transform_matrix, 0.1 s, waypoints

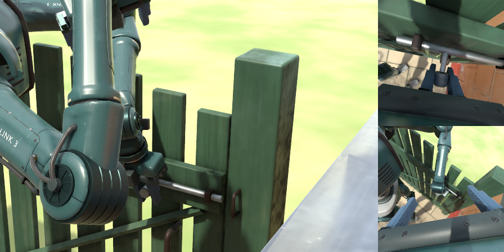R 280 -187 1333, 23 73 -65, 94 1 34, 110. L 388 -17 934, 33 24 -91, 70 -71 7, 23. Camera 116 -1176 1561, 27 89 -36, 96 -28 3
right matrix: -0.248 0.942 0.226 0.280 0.688 0.006 0.726 -0.187 0.683 0.336 -0.649 1.333; gripper: 0.110
left matrix: 0.635 0.698 0.331 0.388 0.660 -0.713 0.238 -0.017 0.402 0.068 -0.913 0.934; gripper: 0.023

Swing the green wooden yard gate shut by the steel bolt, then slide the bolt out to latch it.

right matrix: -0.248 0.942 0.227 0.280 0.687 0.006 0.727 -0.189 0.684 0.336 -0.648 1.333
left matrix: 0.642 0.694 0.325 0.400 0.655 -0.717 0.236 -0.037 0.397 0.061 -0.916 0.935; gripper: 0.000
